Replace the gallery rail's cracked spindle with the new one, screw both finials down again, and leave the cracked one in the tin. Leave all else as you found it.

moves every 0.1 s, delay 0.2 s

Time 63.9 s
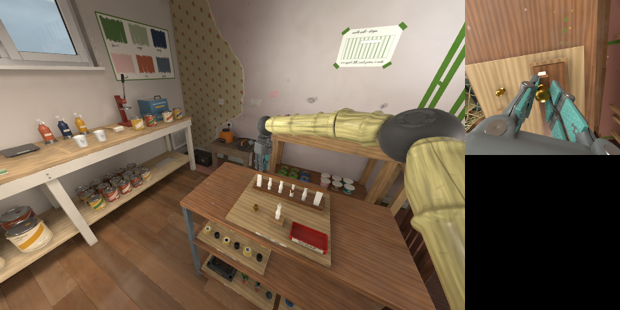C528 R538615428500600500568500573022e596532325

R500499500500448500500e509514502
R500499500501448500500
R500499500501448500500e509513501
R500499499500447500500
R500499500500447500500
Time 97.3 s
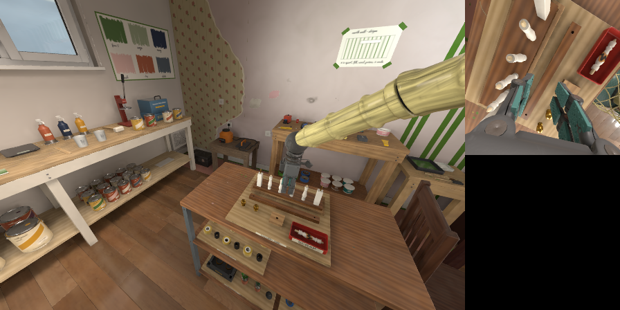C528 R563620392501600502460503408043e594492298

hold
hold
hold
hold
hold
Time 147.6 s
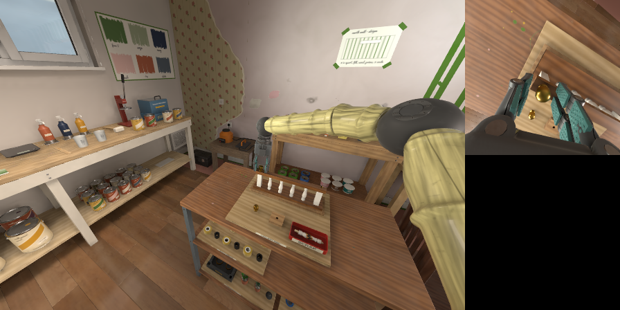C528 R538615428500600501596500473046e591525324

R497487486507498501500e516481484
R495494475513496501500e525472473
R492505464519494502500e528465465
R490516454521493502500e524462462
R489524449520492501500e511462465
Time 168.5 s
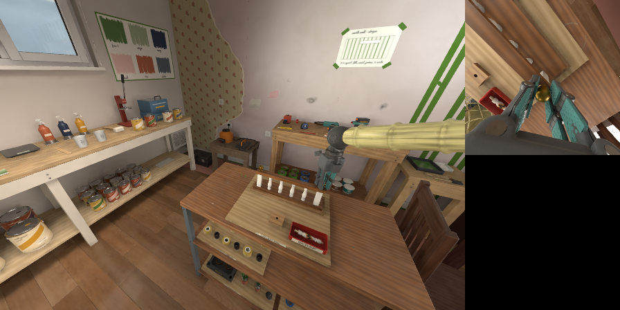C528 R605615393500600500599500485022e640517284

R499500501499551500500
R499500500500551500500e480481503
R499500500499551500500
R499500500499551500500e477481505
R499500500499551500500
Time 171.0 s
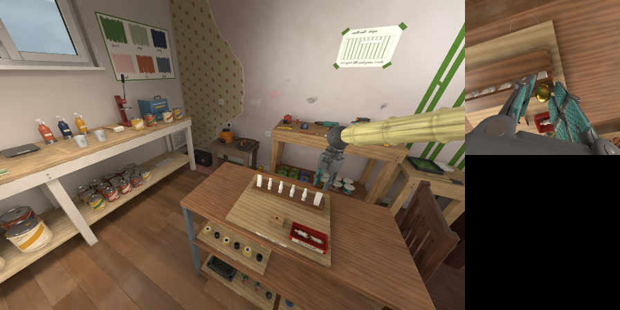C528 R605615393500600500564500423035e635512285

R499500500500449500500
R500500500500450500500e515519498
R500500500501450500500
R500500500501449500500e513517498
R500500499500449499500
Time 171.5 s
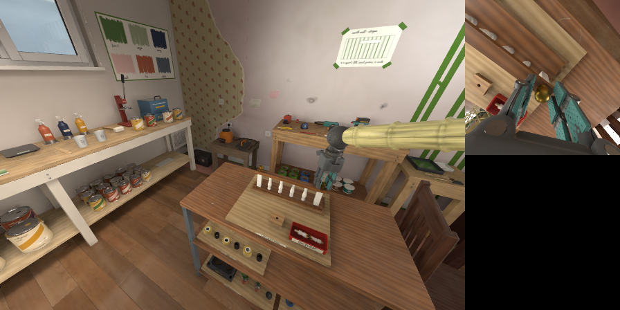C528 R605615393500600500600500507035e643521284

R500500500500449499500e510516500
R500500500500449500500
R500500500501450500500e510516499
R499500500501450500500
R499500500500449500500e508514499
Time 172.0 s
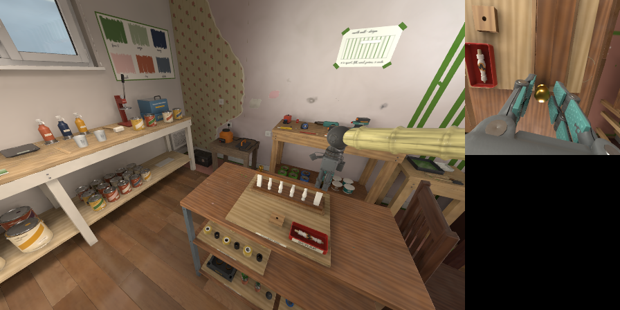C528 R605616393500600500552500585035e649530284

R499500500500449500500
R500500500501450500500e506513500
R500500500501450500500
R500500500500453499482e506512499
R500499500500469499500
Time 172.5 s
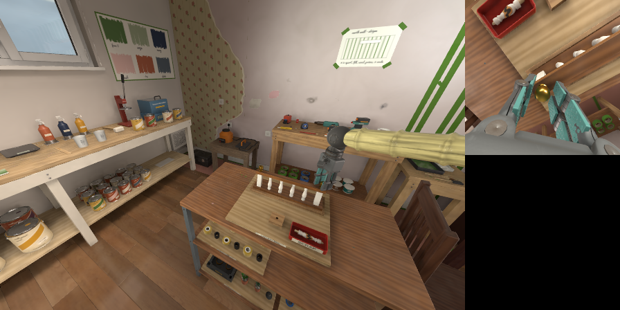C528 R605616393500600500461500592035e652536283

R499500500500490500500
R499500500500518500500
R499500500500540500500e496491500
R499499500500549500500
R499500500500551501500e495489500
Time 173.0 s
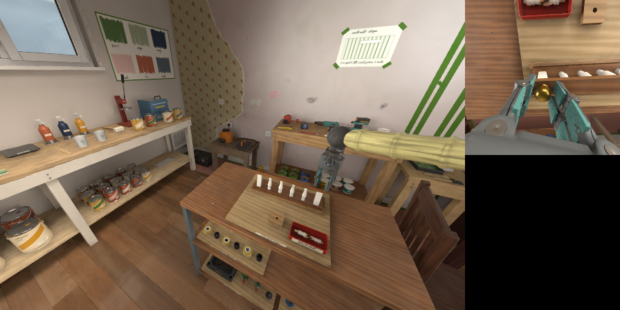C528 R605616393500600500446500584031e652537284

R499499500499551501500
R499499500499551500500e493487500
R499499500500551500500
R499499500500552500500e492486501
R499499501499552500500
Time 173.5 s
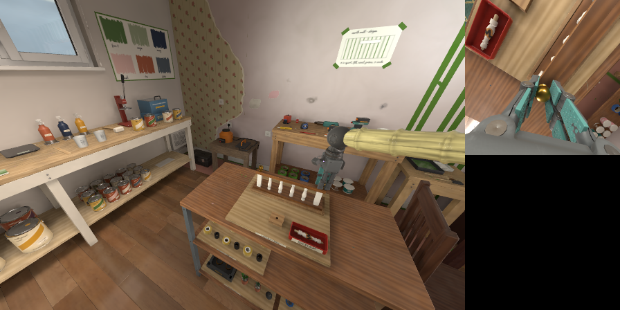C528 R605616393500600500537500593023e649530283

R499499501499551500500e490486501
R499499501499551500500
R500499501500551500500e489484501
R499499500500551500500
R499499500500551500500e487483501
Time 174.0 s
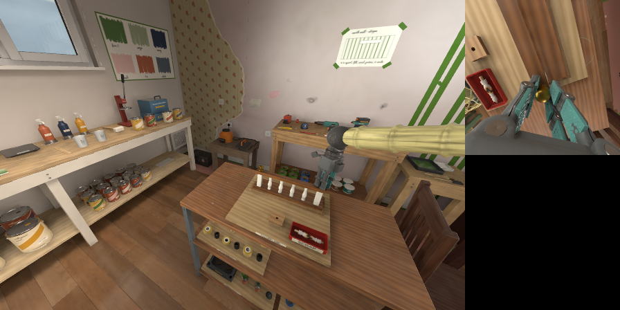C528 R605615393500600500597500522022e643521284

R499499500499551500500
R499499500499551500500e484483502
R499499500499551500500
R499499500500552500500e482481503
R499499500500551500500
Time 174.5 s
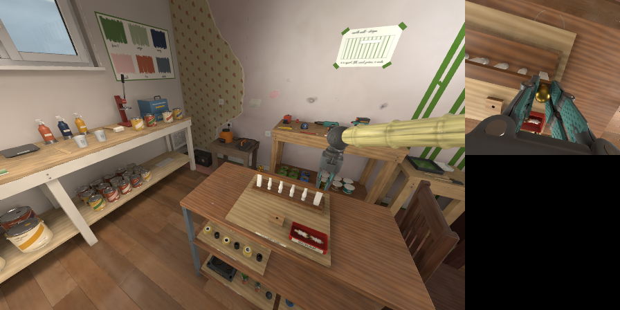C528 R605615393500600500574500433022e635512285

R499499500499551500500e478481504
R499499500499551500500
R499500500499551500500e474481505
R499500500499551500500
R499500500499547500500e473484506
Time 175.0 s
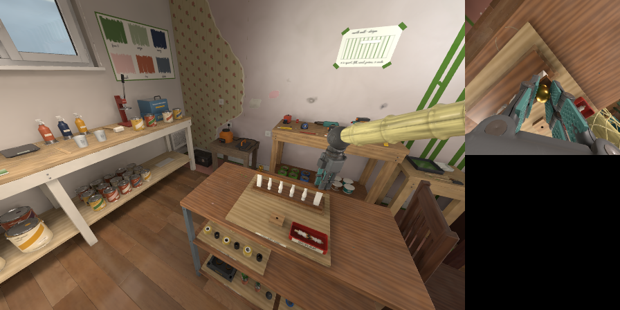C528 R605615393499600501488500401022e623501287

R499499500499530499500
hold
hold
hold
R499499500500499500513
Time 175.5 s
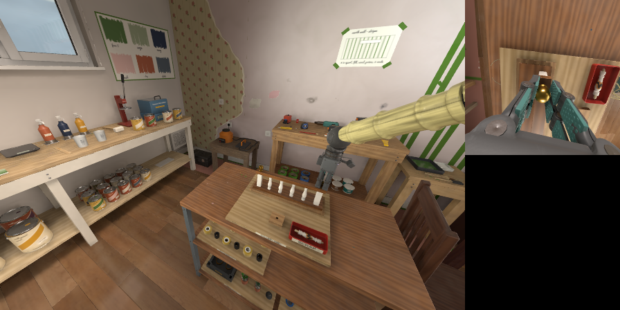C528 R605615393500600500437500422022e615497289

R499499500500495500500
R499499500500478500500e515509497
R500500500500460500500
R501501500500450500500e529519495
R500500500501449500500
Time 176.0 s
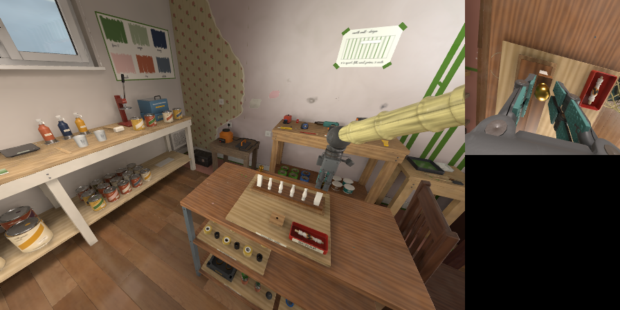C528 R605615393500600500465500406035e621500288

R500500500501450500500e526520495
R500499500500449500500
R500500500500449500500e522521497
R499500500500449500500
R500500499501450500500e519519497
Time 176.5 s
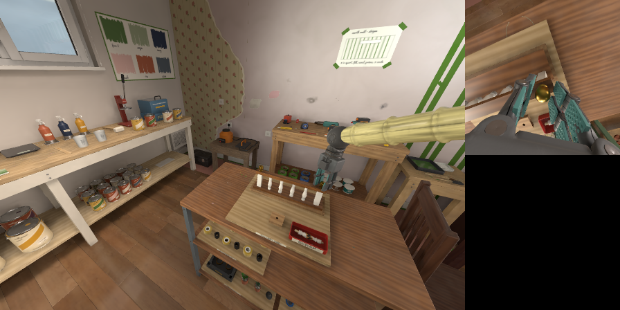C528 R605615393500600500556500417035e634510285

R500499500501449500500
R500501500500449500500e516519499
R499500501500450500500
R499500500501450500500e513518499
R500500500501450500500
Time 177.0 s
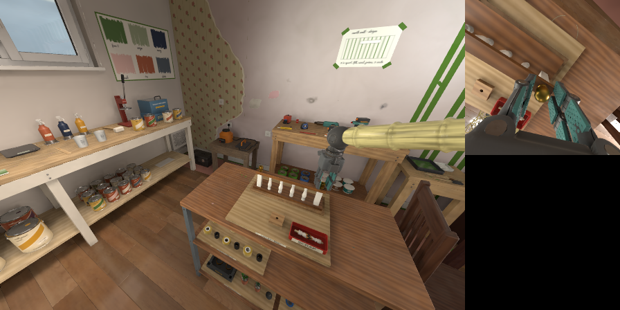C528 R605616393500600500600500498035e642520284

R501500499501449500500e512518499
R500500500500449499500
R500500500500449499500e509516500
R499500500501449500500
R499500500501450500500e509515499
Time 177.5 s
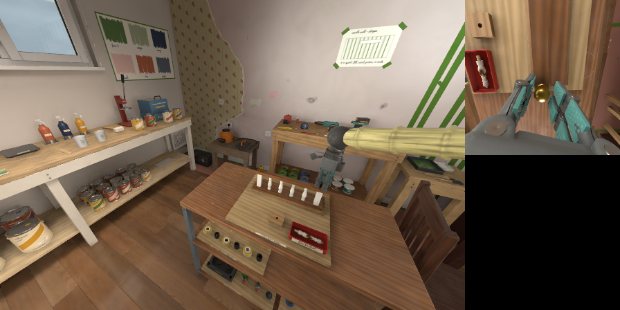C528 R605616393500600500560500580035e648529284

R500500500500449500500
R499500500500449500500e506513501
R499500500501449500500
R500500499501450500500e506512500
R500499500500453499482
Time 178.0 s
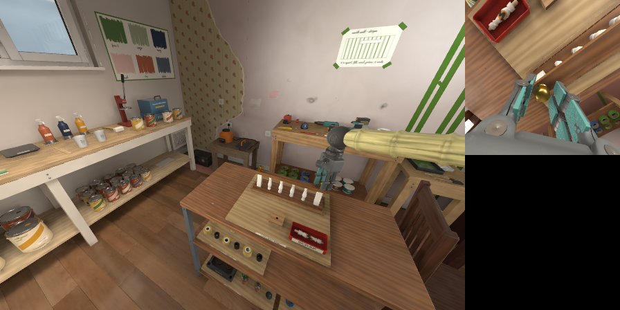C528 R605616393500600500469500595035e652536283

R500500500500469499500e503508501
R499500500500488500500
hold
R500500500500500500500
hold
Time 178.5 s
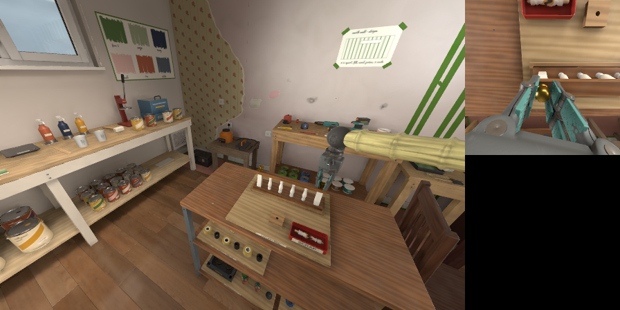C528 R605616393500600500429500571023e654539284

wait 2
R500500500500521500500
R500500500500541500500e496491499
R500500500500549500500
R500500500500550500500e495489500
R500500500500550500500
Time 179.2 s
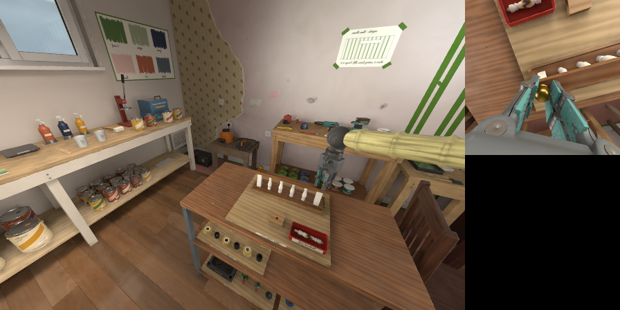C528 R605616393500600500470500595023e652536284

R500500500499550500500e494488500
R500500500499549500500
R499500500499549500500e492487501
R499500501499550500500
R499499501500550500500e491486501
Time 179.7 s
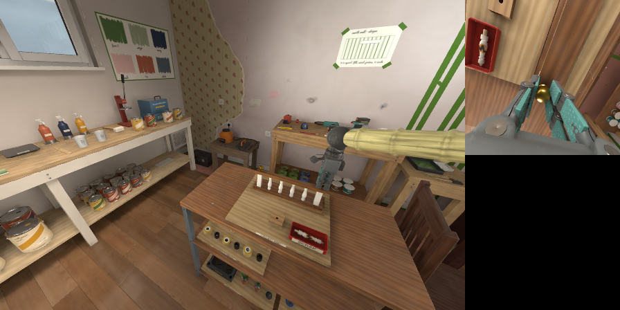C528 R605616393500600500559500581023e649529284

R499499501500550500500
R500499501500549501500e490485501
R500499501499549500500
R499499501499548500500e489485501
R499499501500540500500
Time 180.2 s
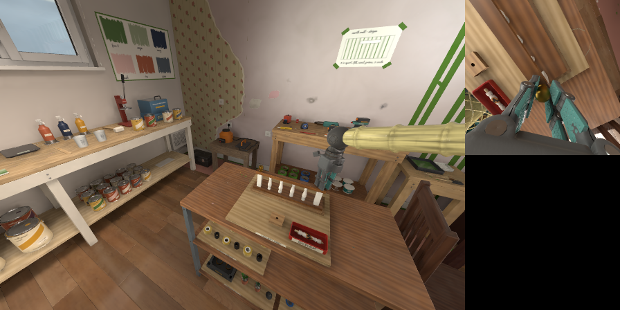C528 R605616393500600500600500501022e643521284

R500499501500532500500
R500499501500527500500
R500499501500526500500e493492500
R500499501500527500500
R500499501500527500500
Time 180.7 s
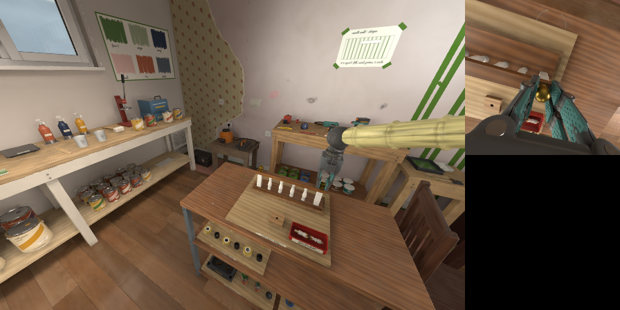C528 R605616393500600500582500443022e638515285

R499499500500526500500e492491501
R499499500500526500500
R500499500500526500500
R499499500500527500500e489490502
R499499500499527500500
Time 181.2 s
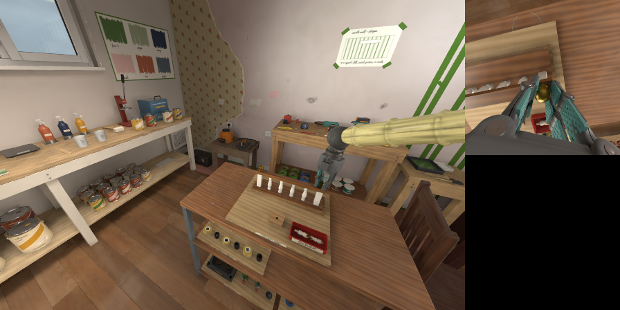C528 R605616393499600500545500411022e633509285

R499499500499525500500
R499499500500519500500e492493502
R499499500500495500500
hold
hold
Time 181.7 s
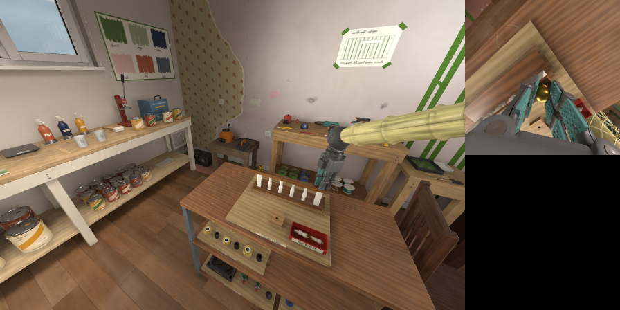C528 R605616393500600500517500401023e629506286

hold
hold
R499499500500500500523
hold
hold
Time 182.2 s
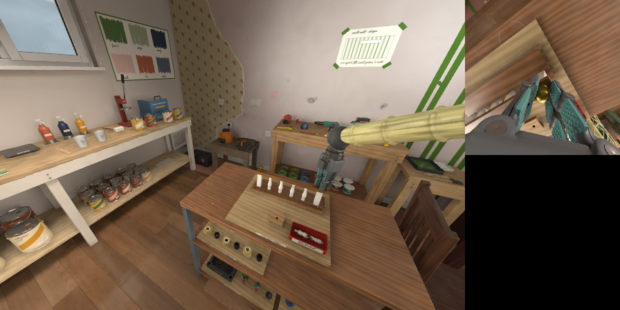C528 R605616393499600500521500402024e630507286

R500500500
hold
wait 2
R500495500
R500488499501500500540
R498478495504500499540
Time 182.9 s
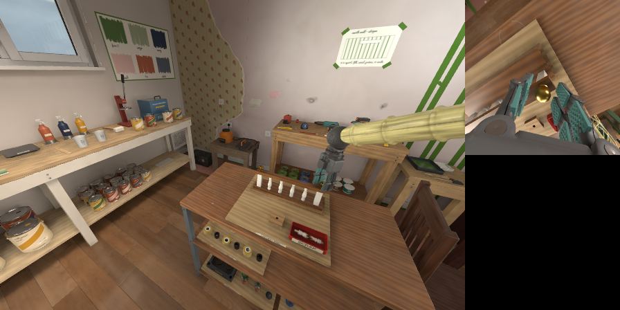C528 R605615393499600499521500402046e630507286

R496469490508500497540e501479474
R493462481514500495540
R491460472519500494524e506465442
R489462465521500494500e511471436
R489469464520500495500e504473438
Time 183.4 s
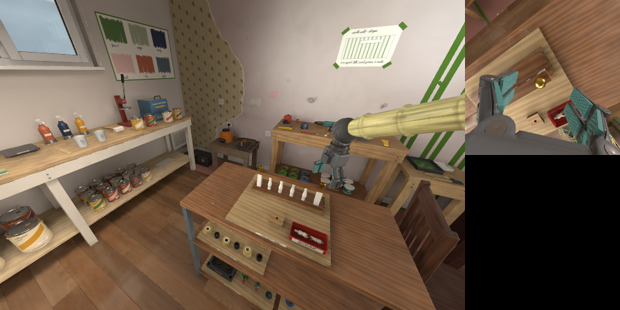C528 R603601387505599516522514403111e630493267

R491479471514500496500e496478454
R493487481507500498500e495486473
R497495492502500499500e498494488
R500499498e500499497
R500500500
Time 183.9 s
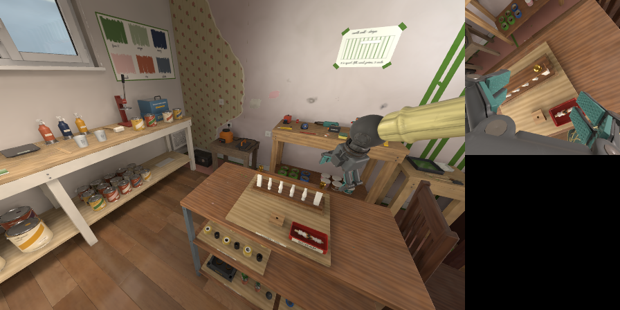C528 R599588372512590541524538411112e631483246

hold
hold
hold
hold
R500500501
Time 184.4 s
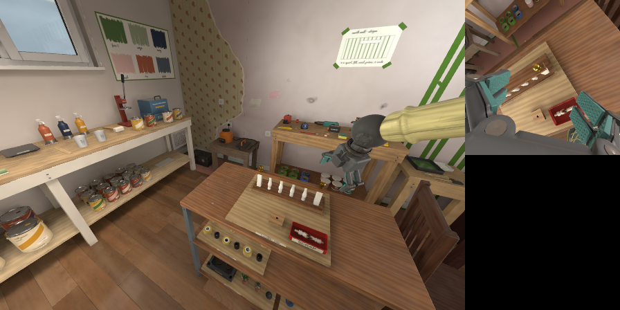C528 R599588372512590541524537410112e630483246

hold
hold
hold
hold
hold
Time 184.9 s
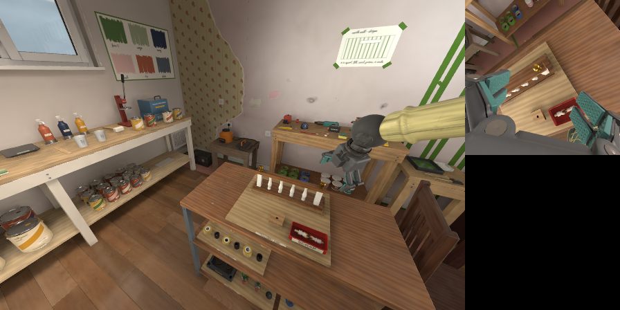C528 R599588372512590541524537410112e630484247

hold
hold
hold
hold
hold
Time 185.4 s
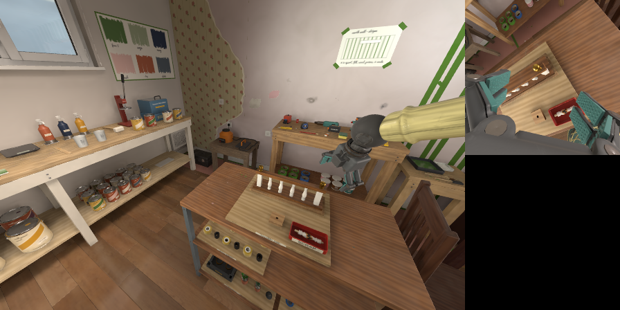C528 R599588372512590541524537410112e630483247

done
